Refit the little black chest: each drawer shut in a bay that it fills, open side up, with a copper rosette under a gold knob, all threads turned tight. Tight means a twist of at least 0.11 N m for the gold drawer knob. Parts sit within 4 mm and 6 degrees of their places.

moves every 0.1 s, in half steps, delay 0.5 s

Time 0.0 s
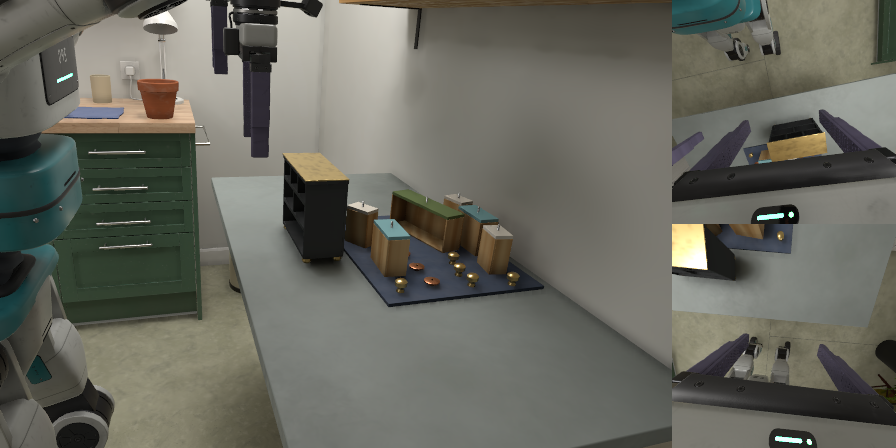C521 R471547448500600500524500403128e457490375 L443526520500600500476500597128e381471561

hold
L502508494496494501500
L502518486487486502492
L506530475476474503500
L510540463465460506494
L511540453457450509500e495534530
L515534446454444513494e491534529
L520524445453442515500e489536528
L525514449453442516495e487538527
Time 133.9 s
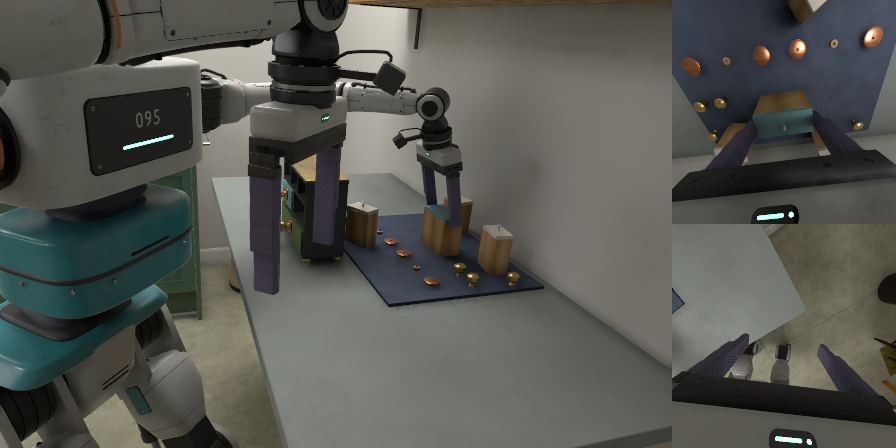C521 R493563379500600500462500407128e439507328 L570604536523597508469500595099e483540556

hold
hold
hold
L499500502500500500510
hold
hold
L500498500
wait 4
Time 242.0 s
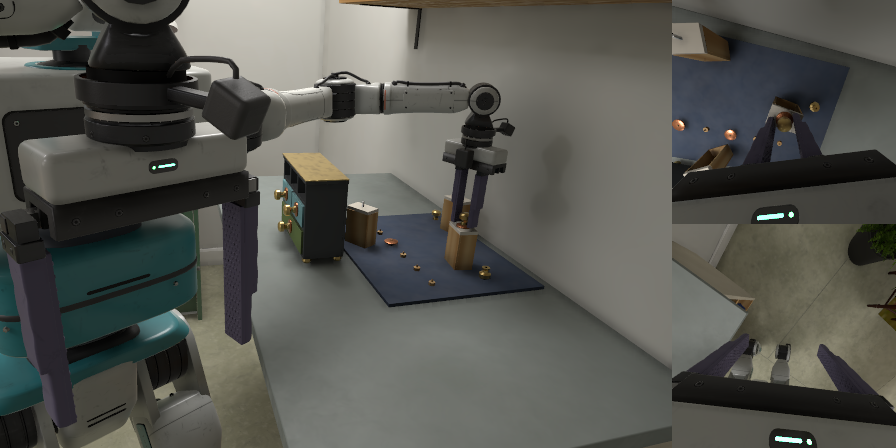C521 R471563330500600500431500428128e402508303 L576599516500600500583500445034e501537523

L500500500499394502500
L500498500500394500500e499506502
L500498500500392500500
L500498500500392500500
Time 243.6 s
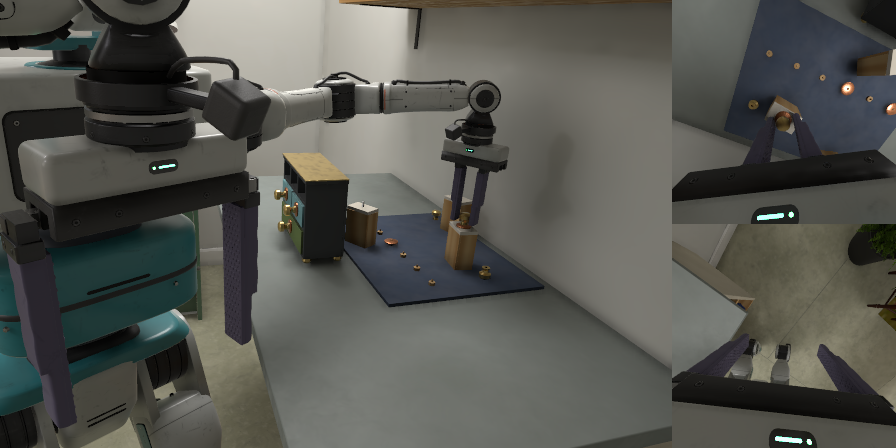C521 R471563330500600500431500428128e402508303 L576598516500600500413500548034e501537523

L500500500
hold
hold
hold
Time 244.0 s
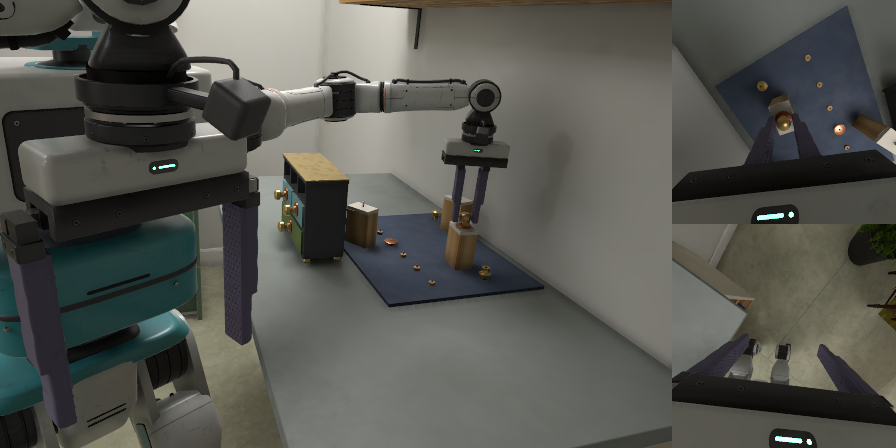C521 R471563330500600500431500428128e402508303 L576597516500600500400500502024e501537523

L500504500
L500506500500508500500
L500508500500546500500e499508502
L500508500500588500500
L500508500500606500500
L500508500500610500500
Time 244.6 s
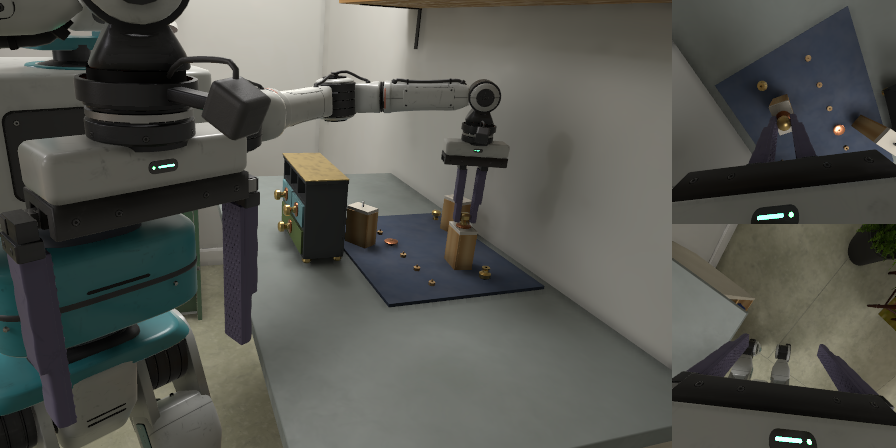C521 R471563330500600500431500428128e402508303 L576598516500600500400500502024e502537523

L500508500500610500500
L500508500500610500500
L500508500500612500500e499506502
L500508500500612500500
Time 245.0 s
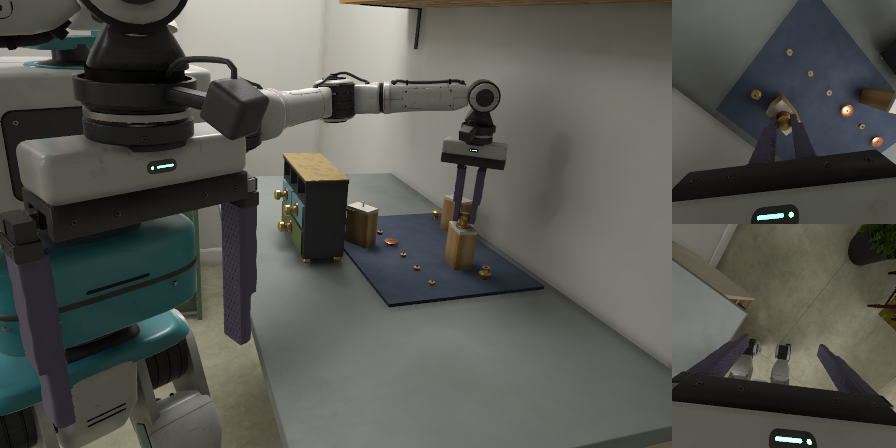C521 R471563330500600500431500428128e402507303 L576598515501600500422500563024e502537523

L500508500500610500500
L500508500500610500500
L500508500500612500500
L500508500500612500500
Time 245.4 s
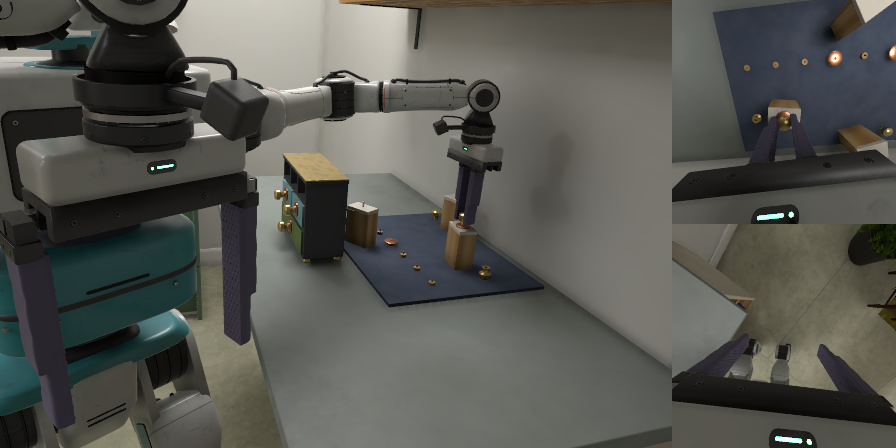C521 R471563330500600500431500428128e402508303 L576598516501600500485500599024e501537523

L500508500502610501500e502506501
L500508500502610501500
L500508500500610500500
L500508500500610500500
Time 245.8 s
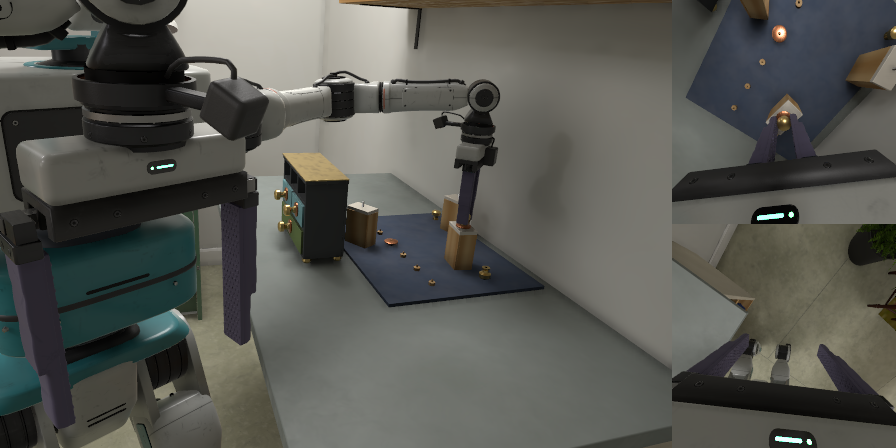C521 R471563330500600500431500428128e402508303 L576598516501600500564500577024e501537523

L500508500500612500500
L500508500500612500500
L500508500500610500500e502504501
L500508500500608500500e502508501
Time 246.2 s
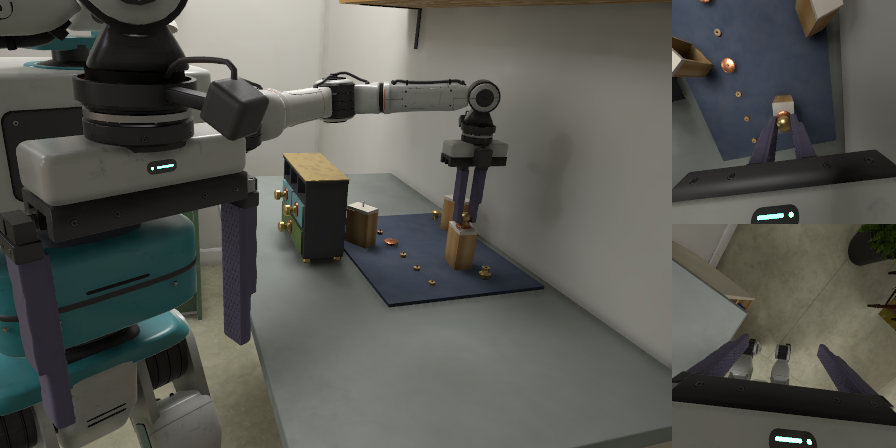C521 R471563330500600500431500428128e402508303 L576598516500600500600500504024e502537523

L500508500500596500500
L500508500500578500500
L500508500500552500500
L500508500500530500510
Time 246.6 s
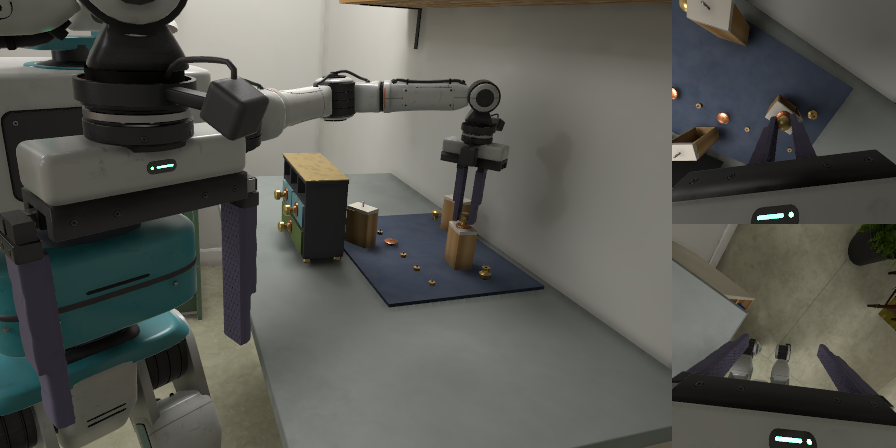C521 R471563330500600500431500428128e402508303 L576598516500600500570500428024e502537523

L500508500500514500500
hold
hold
hold
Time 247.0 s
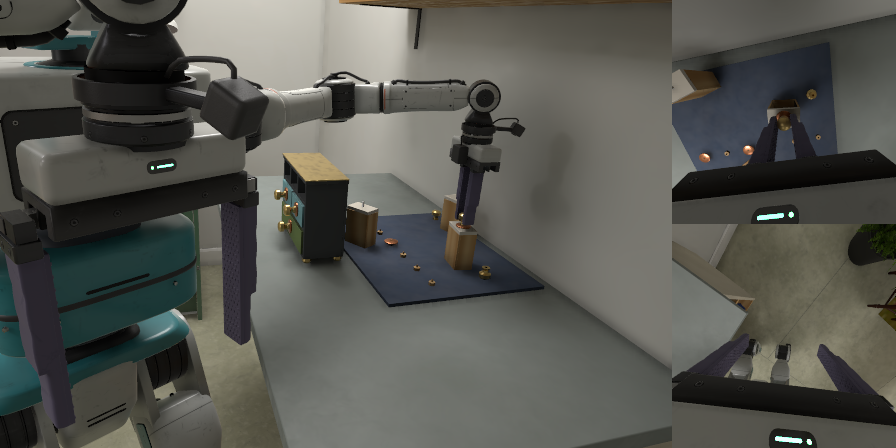C521 R471563330500600500431500428128e402507303 L576598516500600500519500402024e502537523

hold
L500500500500494500500
L500500500500454500500
L500500500500412500500
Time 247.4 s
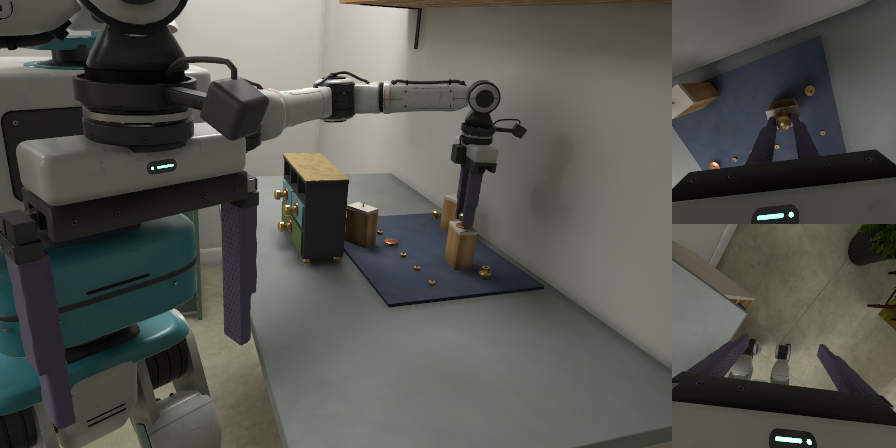C521 R471563330500600500431500428128e402508303 L576599516500600500513500401034e501537523

L500498500498396499500
L500498500498392499500
L500498500499392502500e503506499
L500498500499392502500
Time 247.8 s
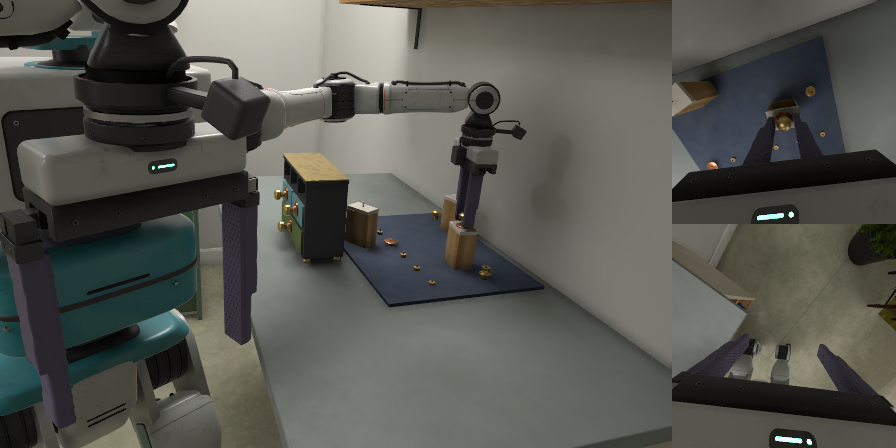C521 R471563330500600500431500428128e402507303 L576599516500600500528500404034e501537523

L500500500500392500500
L500500500500392500500
L500498500500392500500
L500498500500392500500
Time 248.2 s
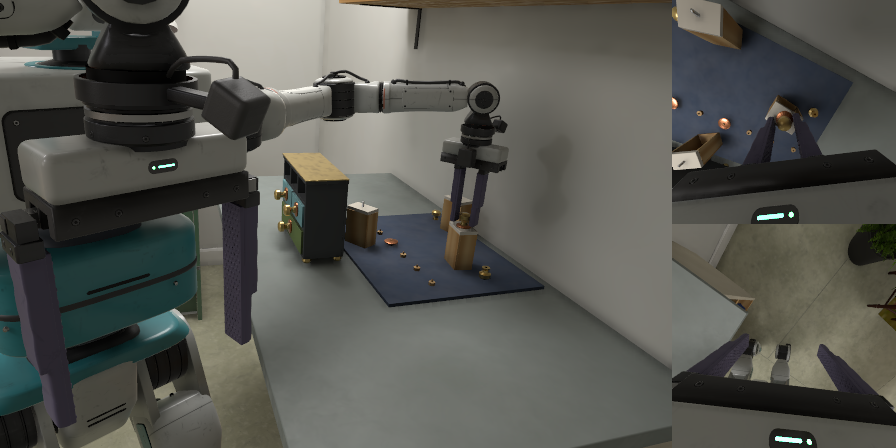C521 R471563330500600500431500428128e402508303 L576598515500600499593500464034e501537523

L500500500499392502500e500504500
L500500500499392502500
L500500500500392500500
L500498500500392500500
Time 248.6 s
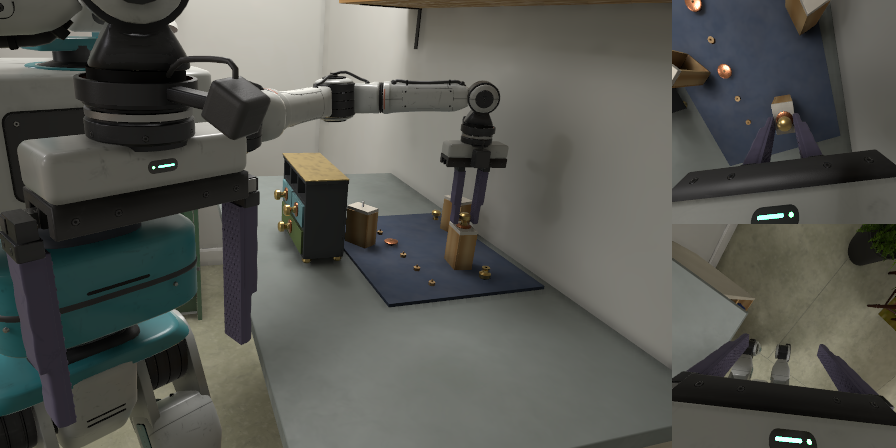C521 R471563330500600500431500428128e402508303 L576598516501600500594500535034e501537523

L500498500499392502500e503506499
L500500500499392502500
L500500500500392500500
L500498500500392500500
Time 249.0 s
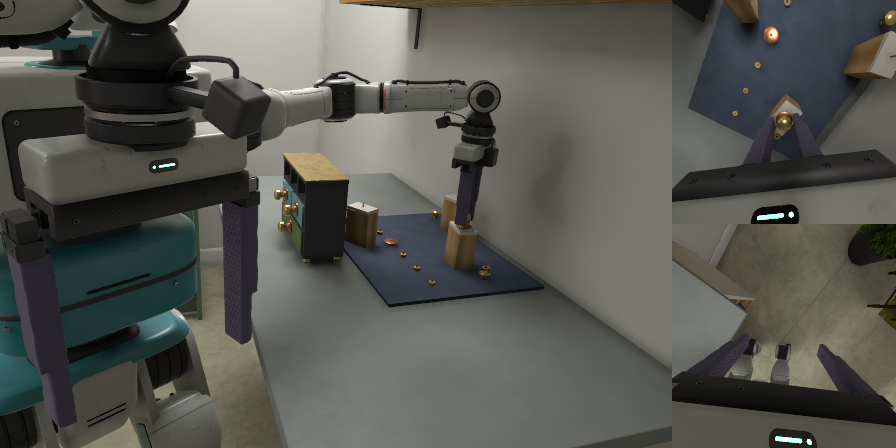C521 R471563330500600500431500428128e402507303 L576598516500600500537500593034e501537523

L500498500500392500500
L501500498500392500500
L500500500500392500500e499506502
L500498500500400500478
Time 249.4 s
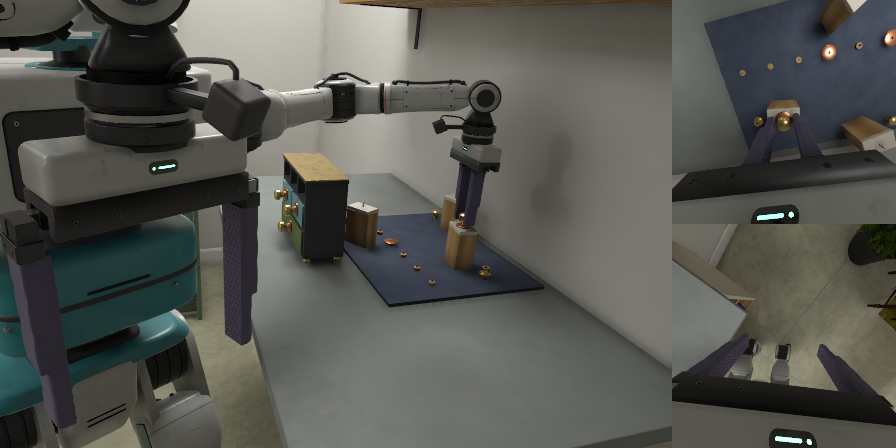C521 R471563330500600500431500428128e402508303 L576598516500600500447500585034e502537523

L500500500500438500500
hold
L500500500
L500500500498500499500
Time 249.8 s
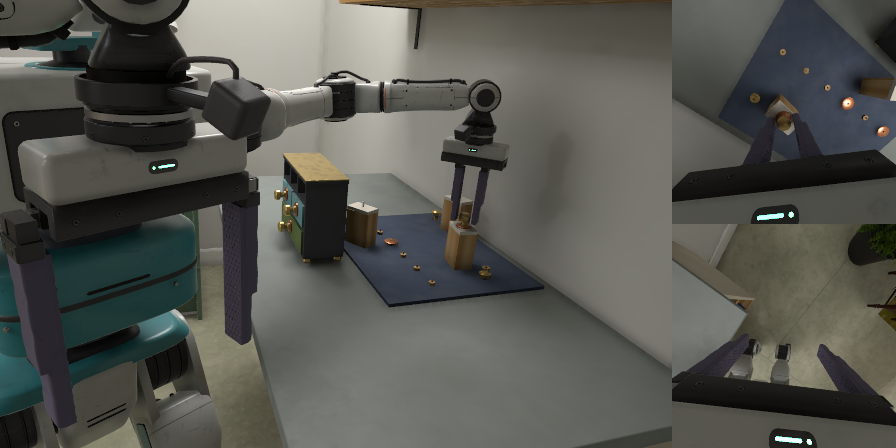C521 R471563330500600500431500428128e402507303 L576597516500600500402500518034e502537523

hold
L500500500500500500500
hold
hold
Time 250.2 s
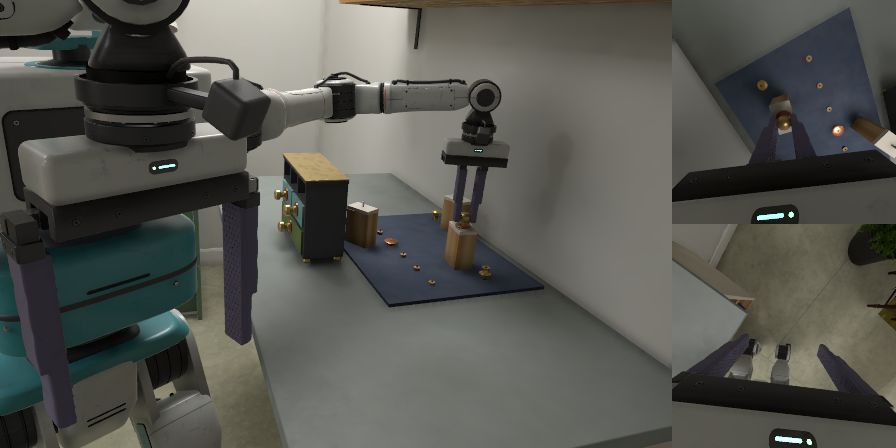C521 R471563330500600500431500428128e402507303 L576597516500600500400500500023e502537523

L500502500
L500506500500508500500
L500506500500546500500
L500506500500586500500
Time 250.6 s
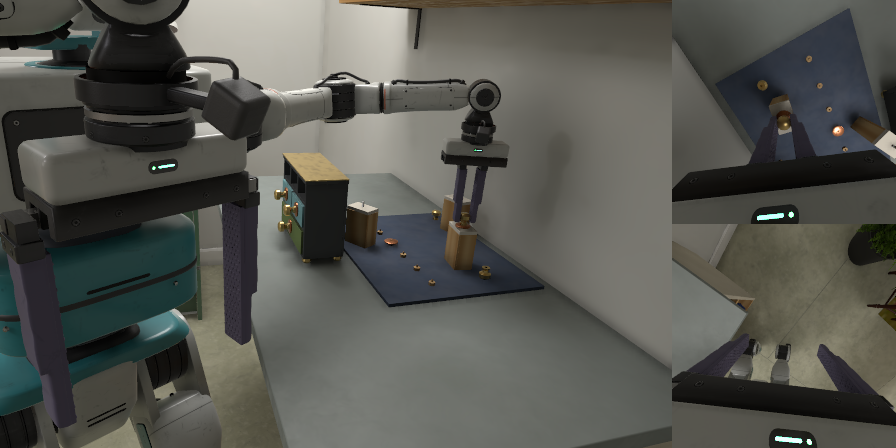C521 R471563330500600500431500428128e402507303 L576597516500600500400500500023e502537523

L500506500500604500500
L500506500500608500500
L500506500500608500500e502504501
L500506500500608500500
L500506500500608500500
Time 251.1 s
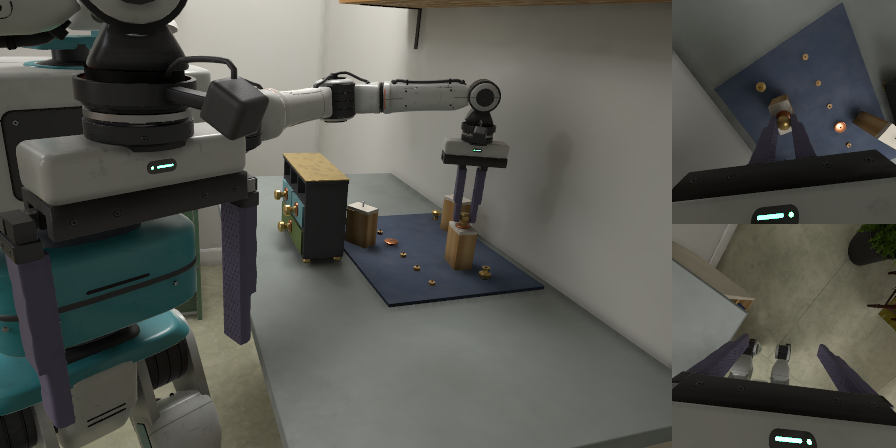C521 R471563330500600500431500428128e402507303 L576597516500600500403500524023e502537523

L500506500500608500500
L500506500500608500500
L500506500500608500500e499506502
L500506500500608500500
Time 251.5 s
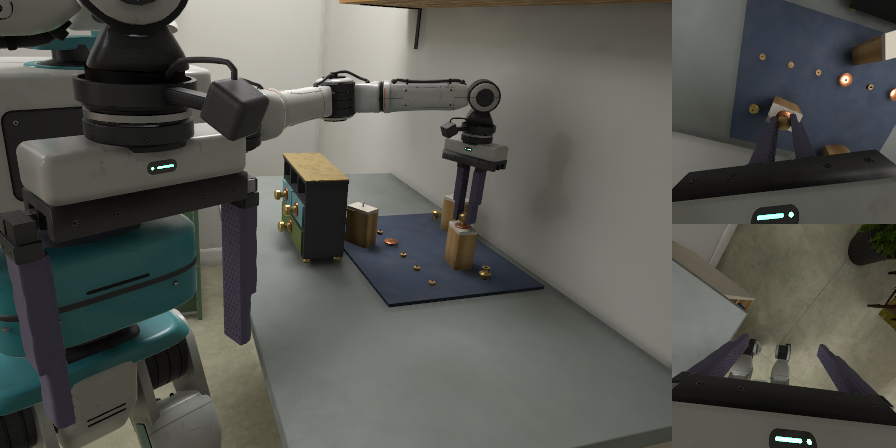C521 R471563330500600500431500428128e402508303 L576597516500600500451500587023e502537523

L500506500500608500500
L500506500500608500500
L500506500500608500500
L499506502500610500500
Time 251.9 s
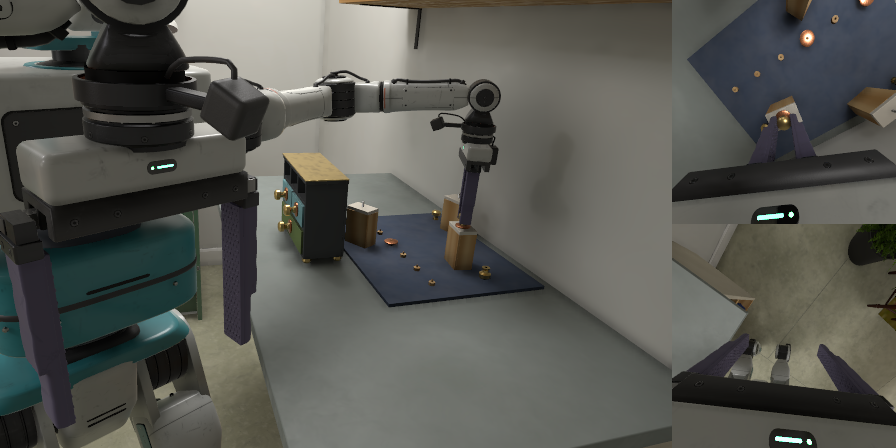C521 R471563330500600500431500428128e402508303 L576598515501600500540500592023e501537523

L499506502500610500500e499506502
L499506502500608500500
L500506500500608500500
L500506500500608500500
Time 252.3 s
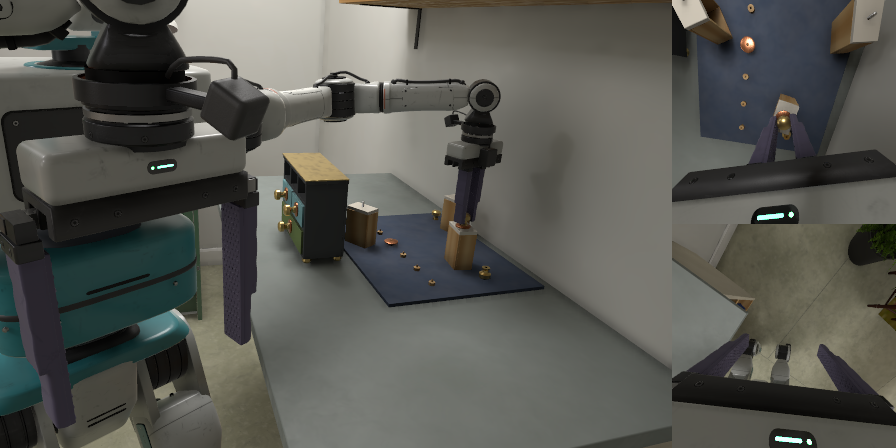C521 R471563330500600500431500428128e402508303 L576598515501600500594500533023e501537523

L500506500500606500500
L500506500500596500500
L500506500500582500500
L500506500500560500500e499506502
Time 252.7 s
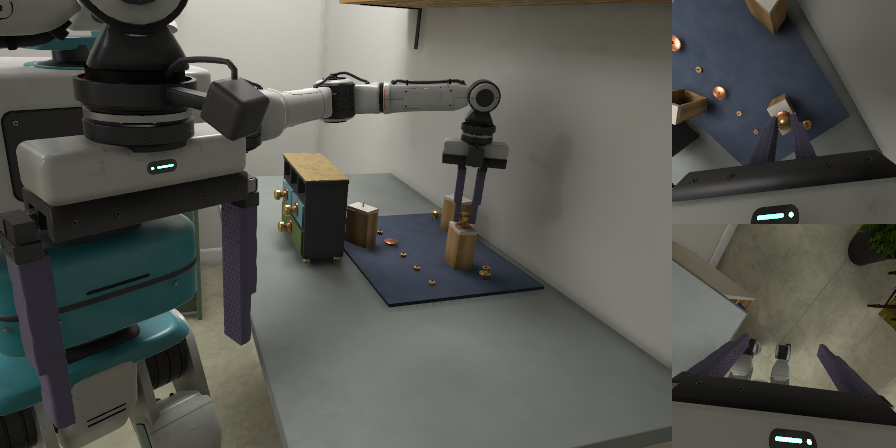C521 R471563330500600500431500428128e402508303 L576598515500600500592500462023e502537523

L499506502500540500500
L499506502500524500500
L499506502500512500500
L499506502500506500500
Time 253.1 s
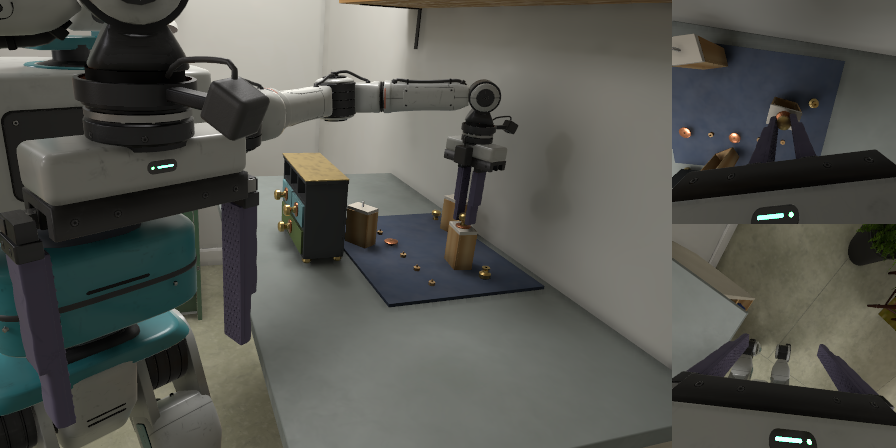C521 R471563330500600500431500428128e402508303 L576598515500600500542500409023e502536523

hold
hold
L500502500
L500500500
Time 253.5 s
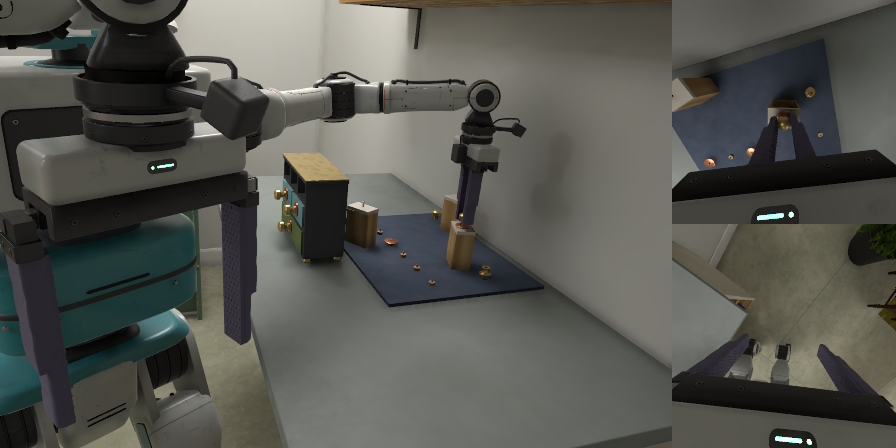C521 R471563330500600500431500428128e402507302 L576598515501600500517500401023e501537523

L499496502500488500500
L499492502500472500500
L500488500500454500500
L500486500500438500500
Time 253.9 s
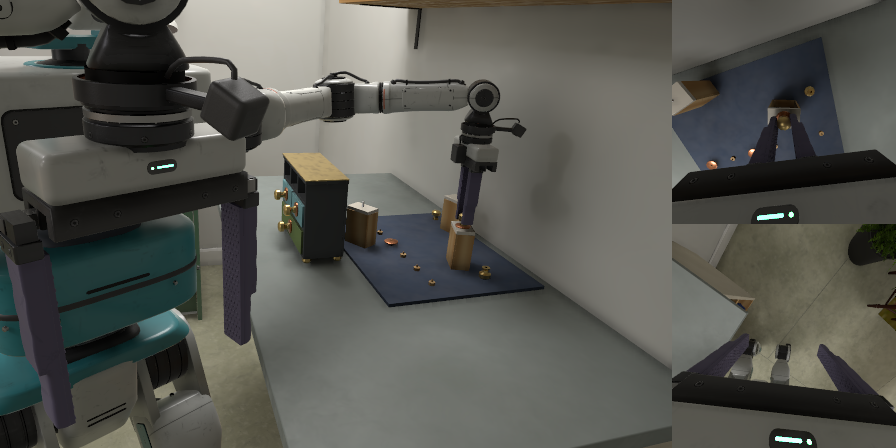C521 R471563330500600500431500428128e402507302 L576598515501600500515500401023e501537523

L499484502499426502500
L499482502499420502500
L502486501500416500500
L502486501502416501500e501506498
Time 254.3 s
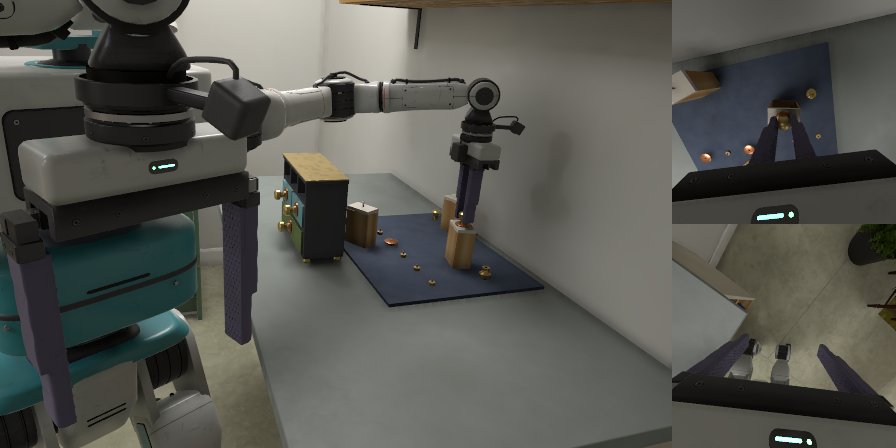C521 R471563330500600500431500428128e402507303 L576596516501600500535500406023e501537523

L500480500500416500500e505508497
L500474500500416500500
L500468500500424500500
L499466497499438502500
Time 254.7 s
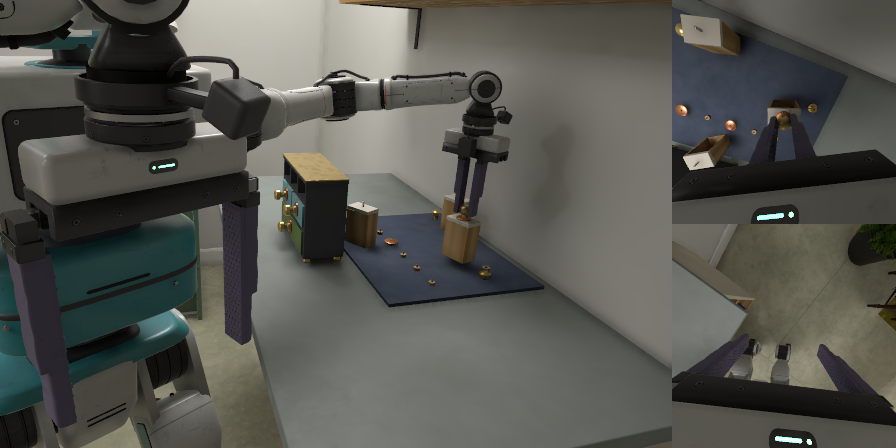C521 R471563330500600500431500428128e402507303 L576593516500600500582499443023e502536523

L499472497499456502500
L501484498500474500500
L500492500500486500500
L500496500500494500500
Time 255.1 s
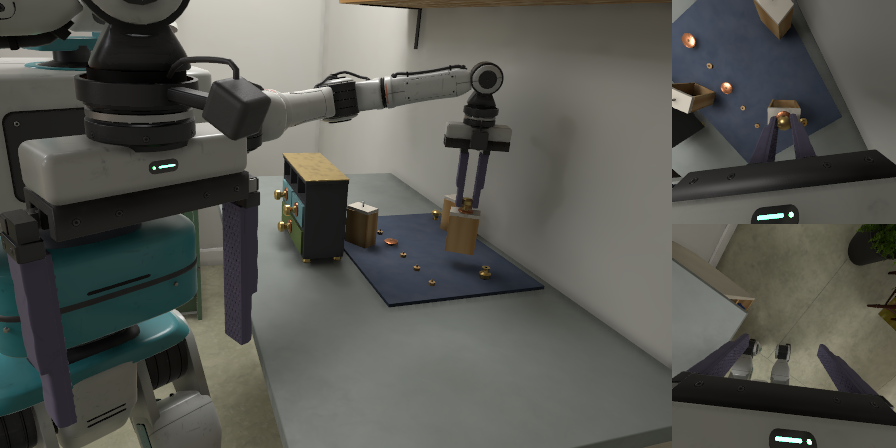C521 R471563330500600500431500428128e402508303 L576587516501600500600499502023e503537522

hold
hold
L500500500500500500500
hold
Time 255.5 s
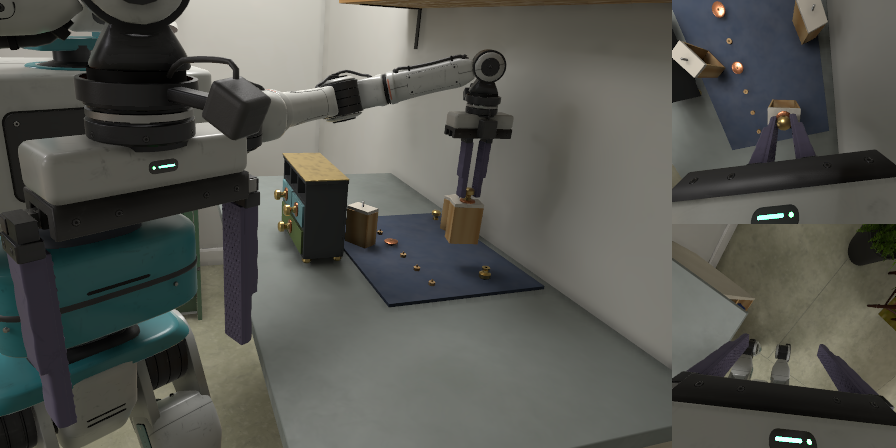C521 R471563330500600500431500428128e402508303 L576583516500600500597500526023e504537521

hold
B498500502
B493500509
B486500518
B478499528
R499498504 L496498505 B470499537
R499498502 B464499546
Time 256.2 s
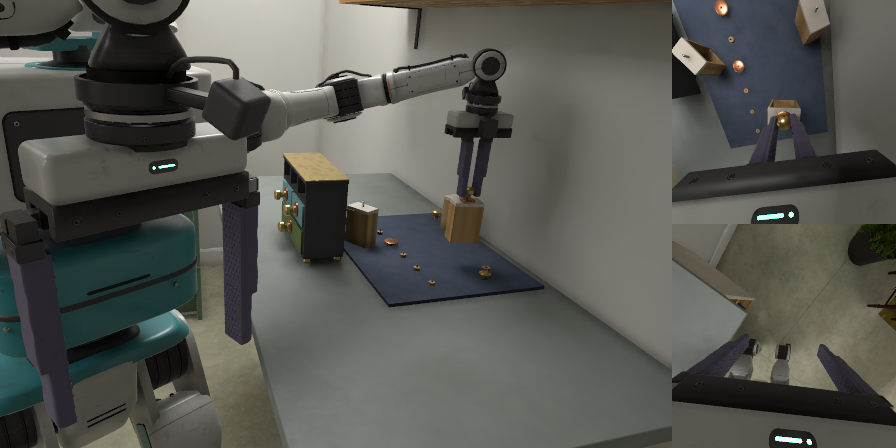C521 R471563330500600500431500428128e402508303 L576583516500600500596500527023e504537521

L497498503500498500500 B459498553
L499500502 B453497559
R500500500 B448497565
B445497570
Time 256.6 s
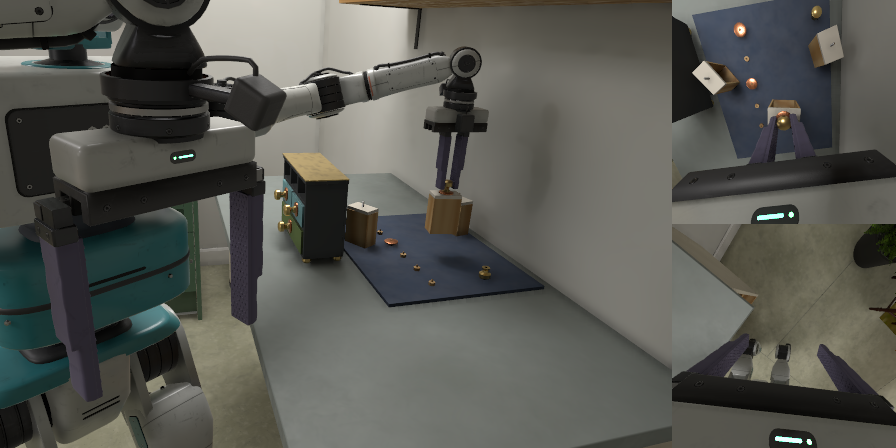C521 R472564341500600500437500422128e405508309 L561583535500600500594500535023e488537535

R499500502 B443496574
L498498499 B440495577
R498500499 B439495578
B439496578
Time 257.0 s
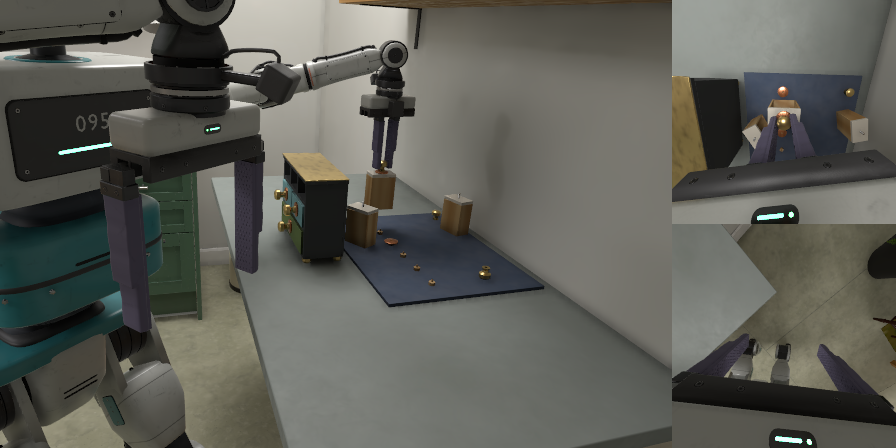C521 R470563367500600500452500412128e410508323 L521583574500600500586500552023e451537560

B440496578
B441496576
B444496572
B447496567
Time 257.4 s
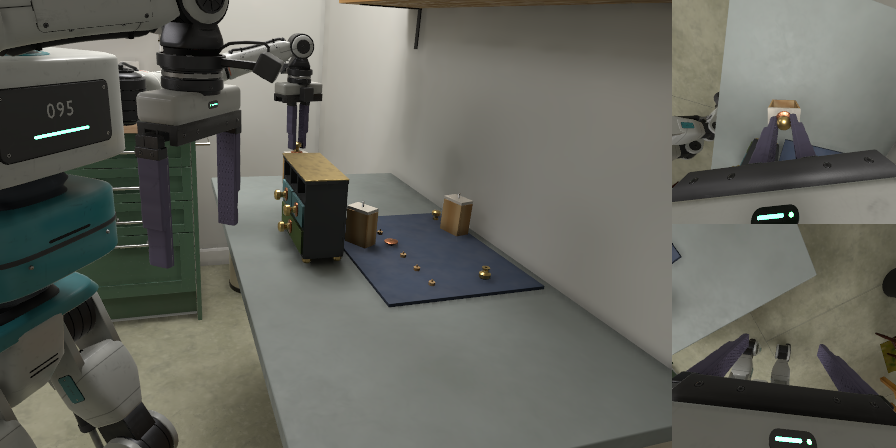C521 R457563402500600500477500403128e412508341 L452582616500600500569500573023e395537582

L503500499 B451497562
B456498556
B463498549
L503500499 B469499540
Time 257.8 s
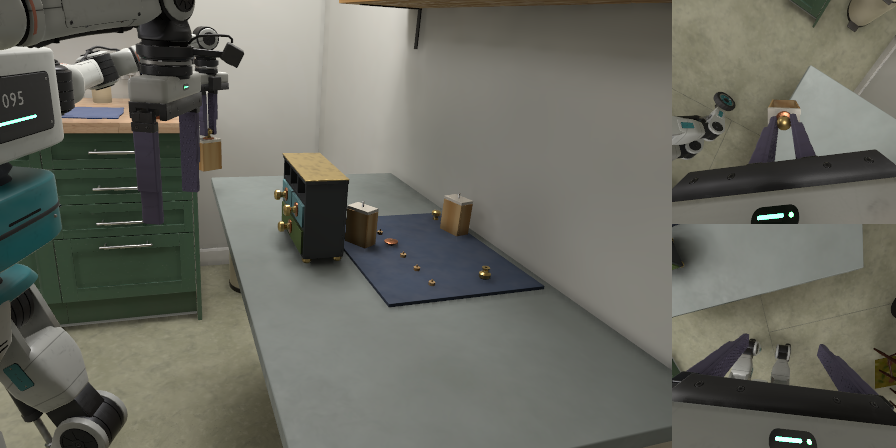C521 R442563427500600500497500400128e410508360 L393583635500600500552500585023e337537590

R503502497 L505498497 B475500531
B482500523
L502500501 B490500514
R503500499 L506500500
